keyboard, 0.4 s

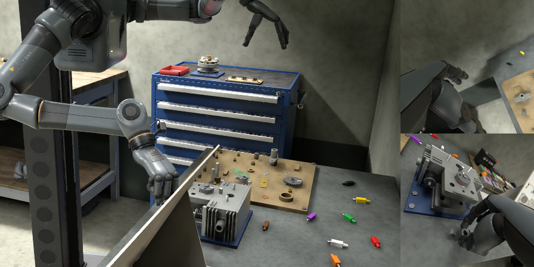R -67 490 934, 2 100 -5, 66 -5 -75, 4, tips 17 32 123, 25 60 124, 6 45 64, -14 43 57. L 211 159 1391, 0 100 0, -100 0 9, 96, tips 17 13 122, 29 -106 123, 6 -107 125, -18 -107 121. Base. Camera 522, 1 32 95, 100 -4 0

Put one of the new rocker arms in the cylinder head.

R> f5 w1 k5 e4 j3 x4
